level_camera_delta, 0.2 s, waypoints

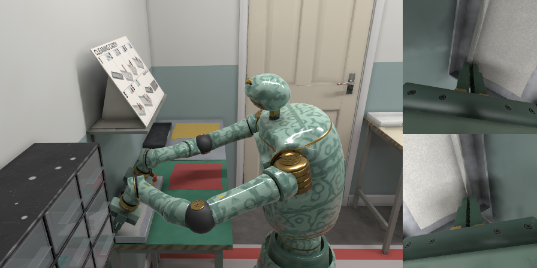R -330 758 1142, -50 87 3, -87 -50 2, 3. L -338 758 922, -50 87 3, 87 50 -2, 5. Base. Camera 788, -1 39 92, 100 3 0

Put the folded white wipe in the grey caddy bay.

R500501501500500500517 L500500500500500500515 B500500500
